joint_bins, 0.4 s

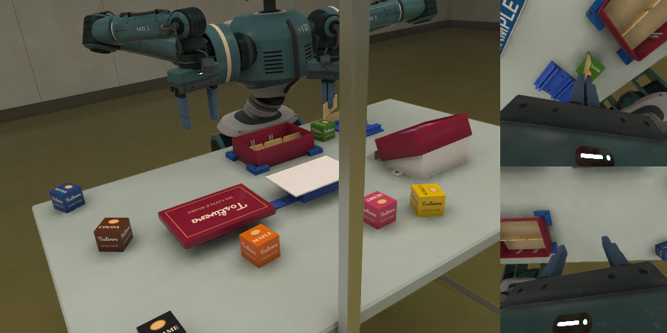R joints 7 110 6 116 113 -93 15, 331 -402 164, 0 0 -100, 20 -98 0, 66. L joints 107 17 -91 120 105 -84 43, 301 0 103, 2 -3 -100, -86 -52 0, 2. Torso joints 316. Base. Camera 1210 -765 469, -80 44 -42, 51 86 -8

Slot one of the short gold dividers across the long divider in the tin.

128 128 128 128 128 128 128 153 137 97 122 102 131 136 189 8 128 128 128 128
